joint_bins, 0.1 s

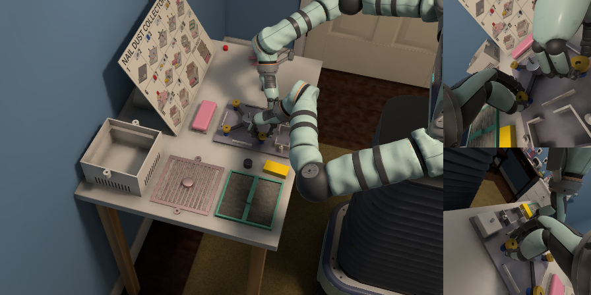R joints 72 37 -70 72 132 -75 -53, 509 -54 50, 0 1 -100, -34 94 1, 20, tips 12 21 105, 20 53 106, 5 54 106. L joints 65 32 -69 101 61 -110 128, 510 53 49, 0 0 -100, -97 -23 0, 18, tips 13 -22 104, 20 -51 106, 6 -54 105. Torso joints 221. Base. Camera 368 988 1166, 17 -60 -78, -96 -28 1

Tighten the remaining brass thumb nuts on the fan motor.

130 140 115 148 100 168 168 8 128 128 128 128 128 127 128 127 127 130 141 122 133 118 171 80 5 127 132 130 128 126 128 129 127 129 128 128 128 128
